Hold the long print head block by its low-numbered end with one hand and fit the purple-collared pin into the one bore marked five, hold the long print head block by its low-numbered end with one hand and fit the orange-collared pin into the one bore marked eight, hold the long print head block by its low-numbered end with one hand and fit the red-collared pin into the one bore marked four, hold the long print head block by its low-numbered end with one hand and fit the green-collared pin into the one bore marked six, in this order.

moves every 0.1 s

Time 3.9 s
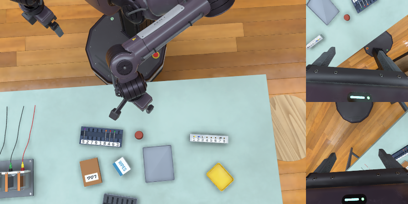C581 R411754357500600500575500434110e376668429 L486757292500600500425500566110e538682347

R500500502 L500499502
B501500502
B502499508
B504497517
B507495525
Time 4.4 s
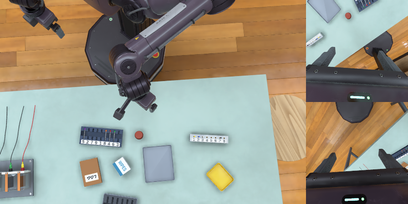C581 R412754356500600500577500436110e375668427 L488757292500600500423500564110e539682349

B510494533
B512493540
B514492547
R500499501 B515492554
B517491560
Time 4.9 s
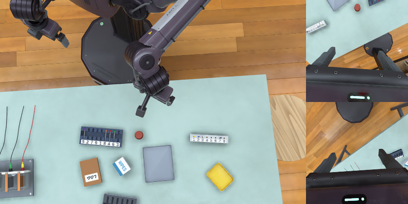C581 R415754346500600500587500450110e367668409 L500757296500600500414500550110e541682360

B519490565
B520489569
B521488573
B522488576
B523488578
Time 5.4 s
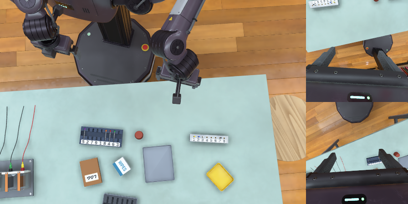C581 R425754330500600500598500478110e361668379 L522756308500600500402500522110e542682379

B523487580
B523487581
B523488580
B523488578
B522488576
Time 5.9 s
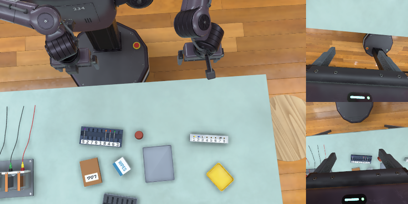C581 R441754317500600500600500509110e364668345 L540757326500600500400500491110e537682400

B521488574
B521489570
B519490565
B517491560
B515491554
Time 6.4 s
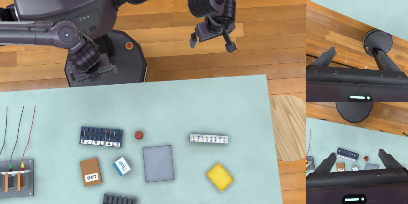C581 R456754311500600500594500535110e375668317 L549757345500600500406500466110e527682416

B514492548
B512493541
B510494534
B507495526
B505497518
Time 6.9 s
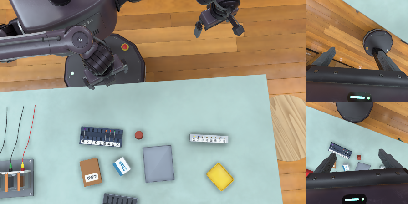C581 R464754309500600500588500547110e384668303 L552757355500600500412500453110e520682424

B503499510
hold
hold
hold
hold
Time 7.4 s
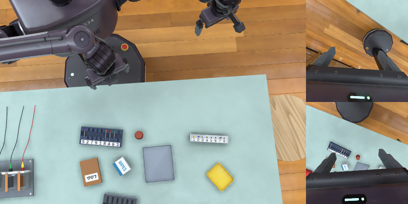C581 R465754309500600500588500548110e386668301 L552757356500600500412500452110e519682424

R504505496501502499500 L496501499497506504500
R510510493503505497500 L494504498493513509500
R515513491503507497500 L493506496491517511500
R517515490504507497500 L491507494489518511500
R519518489504508496500 L487508490487520511500
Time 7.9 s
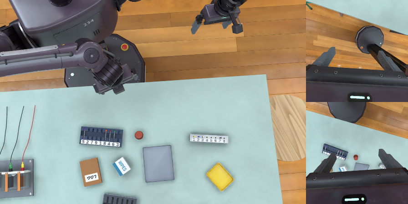C581 R473761304505600506592494538110e390672295 L549760354480597487405478480110e522688428

R520520487504510495500 L484509486485522511500
R522522485505511495500 L480511481483523511500
R525524484506512495500 L476512477480523510500
R527525484506513496500 L473514473478523508500e518530507
R528526484506513496500 L470516469477523506500
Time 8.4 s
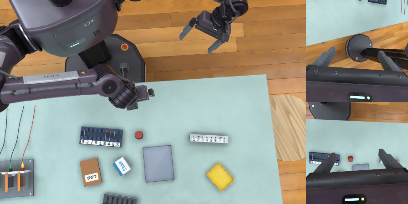C581 R487774295515598514598483514110e400681284 L537767341453583469414463535110e531702433

R529527483506514496500 L465517465475522504500
R529528482507516496500 L460518461473521502500
R529528482507517496500 L456519458472521499500
R530527481507517496460 L452521456471520497460
R530526481507517496460 L449522455471517494460
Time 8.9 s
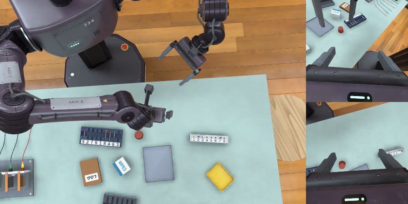C581 R505790285526594521596477481110e411697275 L513779318436562455438494579110e544721429

R529525483508518496460 L447523455470516492460
R527523483508519497460 L444523456470515489460
R526521484507519497472 L442524456471513486460
R525518485507519497500 L442524458472512482460
R524516486507519497500 L441525461473512480460
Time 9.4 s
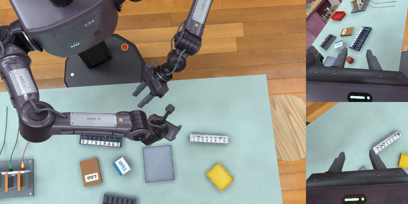C581 R519802276538590523583478448062e419714270 L485791296434550443465546581048e554753407

R521514487507520497500 L441525465475511477460
R519512487507520497500 L443524468476510475500
R517511488507519497500 L446524471477511472500e480541448
R516509490507519497500 L449523475479511470500
R514508491506518497500 L453522479482510469500
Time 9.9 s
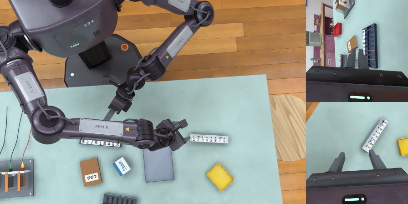C581 R530809269550585519556485419062e423726269 L454804278444551434514584553007e544780378

R512507492506518497500 L457522482484510468500
R510506493505518497500 L463521485485511467500
R509506494505517497500 L468520488487512467500
R508505495505516496500 L473518490490512467500
R507505496504515496500 L478517492492511467500
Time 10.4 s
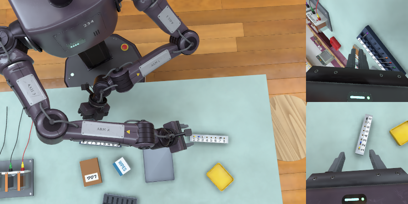C581 R537814264560580508523493403062e423734268 L433816270466562430576562518007e530785354

R505506497504514497500 L483515494493511468500
R504506498504513497500 L487513495495511470500
R504505498503512496500 L492511496497510472500
R504505499502511496500 L495510498499510474500
R503505500502509497500 L497508498500509478500
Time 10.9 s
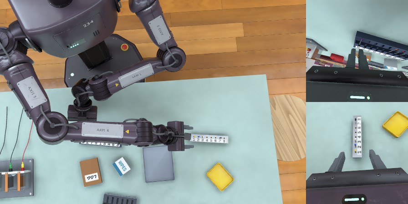C581 R540817263565576499501498400062e422741268 L428822267486569429598518498007e517782337

R502505501502507498500 L499506499500507482500
R501502500501505498500 L500504500500504489500
hold
R499499501500500500500
hold
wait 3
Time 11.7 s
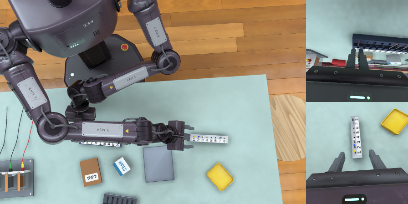C581 R540818262567574496493500400062e422743268 L428824266493571430600500491007e512782334

R499499502 L499499502
hold
hold
hold
R503505501 L501504500
R507511500500500500479 L503507499499500499500
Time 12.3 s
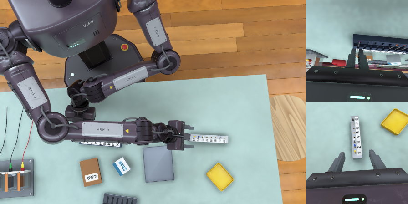C581 R541819263567574496493500400062e422744268 L428825267493571430600501491007e512782334

R508515501 L504507499
R507516501 L502506500
R506514501 L500505501
R503511501499500500500 L499503501
R501509501 L499502501
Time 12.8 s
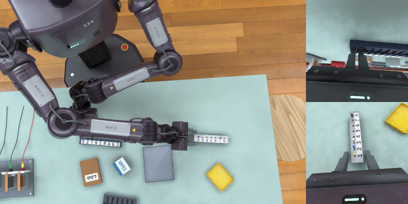C581 R545828263567574496494500400041e428749272 L429828266494570429600500491007e514779332

R501506500 L500501501
L500501501
R499500501
hold
R499499501500500500460 L499499501500500500493
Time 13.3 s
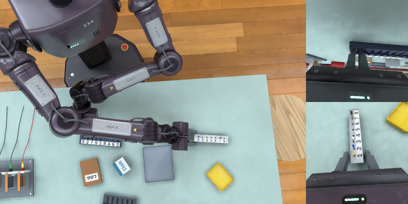C581 R545829262567574495494500400041e428750273 L429829266494570429600500491007e514779332

hold
hold
hold
hold
hold
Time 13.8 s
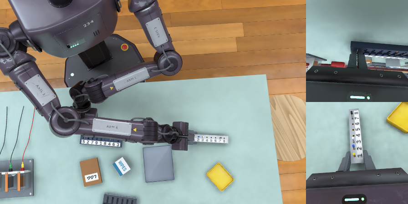C581 R545829262567574496494500400030e428750273 L429829266494570429600500491002e514779332

hold
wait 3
L499494500
L500489501500499501500
L501491504501496504500
L502494506501492508500
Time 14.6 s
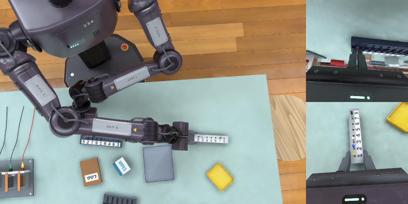C581 R545829262567574496494500400030e428750273 L429826267493571430600503493002e514781334

L505494510500488511500
L508493514501486513500
L514492517501485515500
L520491521501483516500
L528490524501481517500
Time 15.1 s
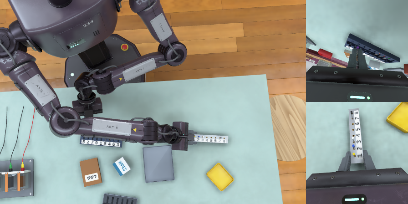C581 R545829262567574496494500400030e428750273 L434822273494571430595526517002e520788346

L534489527502480519500
L542489528502479521500
L549490528502478521500
L555489526501478521500
L559490523501477521500e513497572
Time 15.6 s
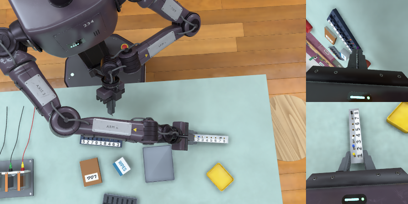C581 R545829262567574496494500400030e428750273 L461816289494571430559559555002e535791379

L564492518502477522500e510490562
L568495514503477522500
L571496508503475523500
L574497502502474523500
L574498495502475523500
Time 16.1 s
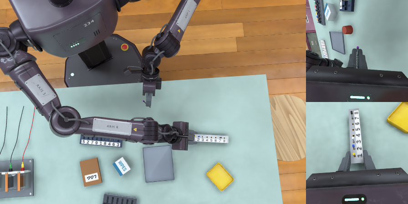C581 R545829263567574496494500400030e428750273 L500813295495572431499569572002e545775408

L573499488502475524500
L569501482502475523500
R498499500 L565502478502475522500
L558503474501476522500
L551505472501477521500
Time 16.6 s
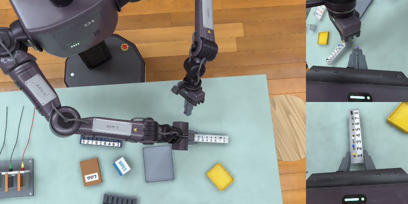C581 R545829263567575496494500400030e428750273 L539814284495572431438552559002e547772407

L544506472501478520500
L536506472501479519500
L528506475502480518500
L522506478502482516500
L516505482501484514500
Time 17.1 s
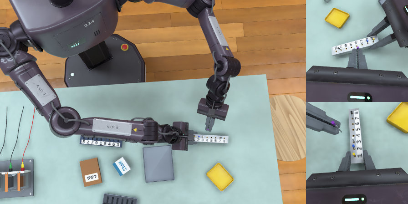C581 R545829262567575496494500400030e428750273 L558818269495573432406521529002e545780388

L510505486501485513500
L505504490501486512500
L502503493500489510500
L500501496500493506500
L499501499
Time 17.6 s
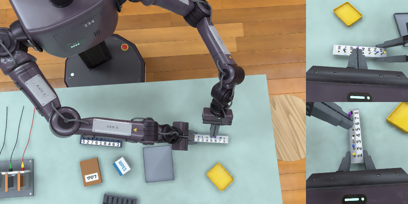C581 R545829262567575496494500400030e428750273 L562821263495573432400500507002e543783381

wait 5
L498499501
hold
hold
L498499501
L498501501499500500500
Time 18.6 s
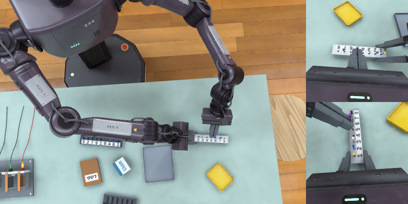C581 R545829262566575496494500400030e428750273 L562821263496573432400500507002e543783381

L498502501
L498501500
L499502500
L499503501
L499502501
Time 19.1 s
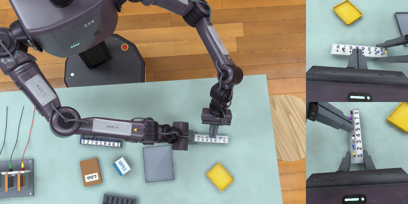C581 R545829262566575496494500400030e428750273 L561823263495572431400500507002e542783382

L499500501
hold
hold
L499499501500500500510
L499499501500500500506
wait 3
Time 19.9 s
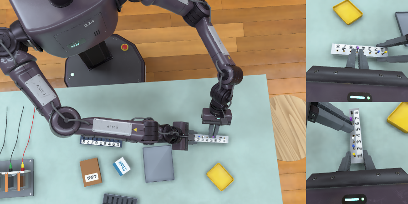C581 R545829263566575496494500400030e428750273 L562823263495572431400500507006e542784382

hold
L498496500
L498492500
L498490500
L498489500
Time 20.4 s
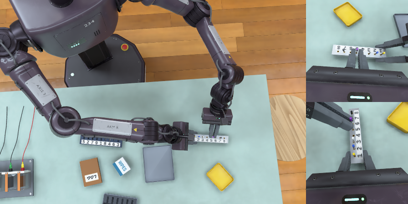C581 R545829262566575496494500400030e428750273 L561821263495572431400500506006e543783382

L499491500
L499495500
hold
hold
L498499500500500500494
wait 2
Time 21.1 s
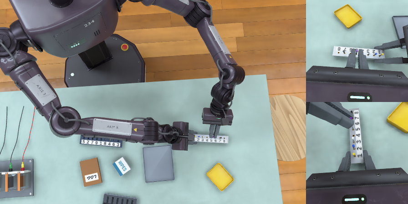C581 R545829262566575496494500400030e428750273 L561819263495572431400500507006e543782381

hold
L499499501
hold
L499501501
L499503501
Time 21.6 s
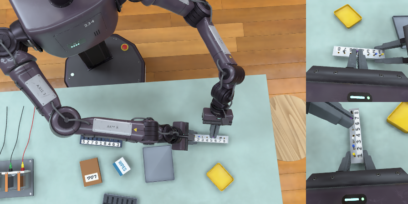C581 R545829262566575496494500400030e428750273 L561819263495572431400500507004e543782381

L499506501501500499500
L498508501
L498510501502500500500
L499510501
L499510502502500500500
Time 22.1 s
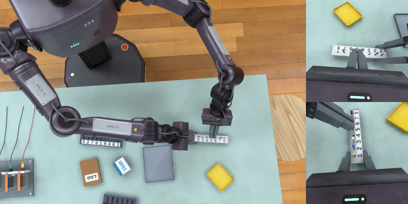C581 R545829262566575496494500400030e428750273 L561821263495572431400500507004e542783381

L498511502
L499509502503500500500
hold
hold
L498502502500499499500
